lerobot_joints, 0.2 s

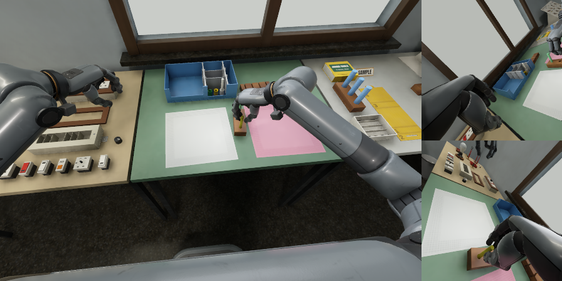R joints 19 50 -26 117 61 -62 -8, 550 -159 861, 5 6 -100, 63 77 8, 13, tips 17 32 124, 25 62 125, 6 62 125, -13 40 66. L joints 6 63 -7 129 55 -51 16, 563 238 982, 29 -16 -94, -83 44 -33, 30, tips 17 -23 124, 26 -70 125, 6 -70 124, -13 -41 67. Torso joints 620. Base. Camera 121 -7 1363, 56 -5 -83, -9 -100 0
{"right_j1.pos": 18.9, "right_j2.pos": 50.1, "right_j3.pos": -25.6, "right_j4.pos": 116.7, "right_j5.pos": 60.8, "right_j6.pos": -62.4, "right_j7.pos": -8.0, "right_grip.pos": 14, "right_thumb_x.pos": 16.7, "right_thumb_y.pos": 32.1, "right_thumb_z.pos": 123.8, "right_index_x.pos": 24.9, "right_index_y.pos": 62.1, "right_index_z.pos": 124.6, "right_middle_x.pos": 5.6, "right_middle_y.pos": 61.6, "right_middle_z.pos": 124.7, "right_ring_x.pos": -13.1, "right_ring_y.pos": 40.1, "right_ring_z.pos": 66.4, "left_j1.pos": 6.3, "left_j2.pos": 63.2, "left_j3.pos": -7.3, "left_j4.pos": 129.1, "left_j5.pos": 54.6, "left_j6.pos": -50.9, "left_j7.pos": 16.4, "left_grip.pos": 31, "left_thumb_x.pos": 17.0, "left_thumb_y.pos": -23.3, "left_thumb_z.pos": 123.6, "left_index_x.pos": 25.6, "left_index_y.pos": -69.8, "left_index_z.pos": 124.7, "left_middle_x.pos": 5.6, "left_middle_y.pos": -70.0, "left_middle_z.pos": 124.4, "left_ring_x.pos": -13.1, "left_ring_y.pos": -40.5, "left_ring_z.pos": 67.1, "t1.pos": 619.8, "forward.pos": 0.0, "left.pos": 0.0, "turn_left.pos": 0.0}

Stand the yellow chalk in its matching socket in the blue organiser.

{"right_j1.pos": 18.9, "right_j2.pos": 50.1, "right_j3.pos": -25.6, "right_j4.pos": 116.7, "right_j5.pos": 60.8, "right_j6.pos": -62.4, "right_j7.pos": -8.0, "right_grip.pos": 7, "right_thumb_x.pos": 16.7, "right_thumb_y.pos": 38.1, "right_thumb_z.pos": 123.8, "right_index_x.pos": 24.9, "right_index_y.pos": 57.1, "right_index_z.pos": 124.6, "right_middle_x.pos": 5.6, "right_middle_y.pos": 56.6, "right_middle_z.pos": 124.7, "right_ring_x.pos": -13.1, "right_ring_y.pos": 40.1, "right_ring_z.pos": 66.5, "left_j1.pos": 6.3, "left_j2.pos": 63.2, "left_j3.pos": -7.3, "left_j4.pos": 129.1, "left_j5.pos": 54.6, "left_j6.pos": -50.9, "left_j7.pos": 16.4, "left_grip.pos": 32, "left_thumb_x.pos": 17.1, "left_thumb_y.pos": -23.7, "left_thumb_z.pos": 124.2, "left_index_x.pos": 25.5, "left_index_y.pos": -69.8, "left_index_z.pos": 124.5, "left_middle_x.pos": 5.6, "left_middle_y.pos": -70.1, "left_middle_z.pos": 124.3, "left_ring_x.pos": -13.1, "left_ring_y.pos": -40.5, "left_ring_z.pos": 67.2, "t1.pos": 619.8, "forward.pos": 0.0, "left.pos": 0.0, "turn_left.pos": 0.0}
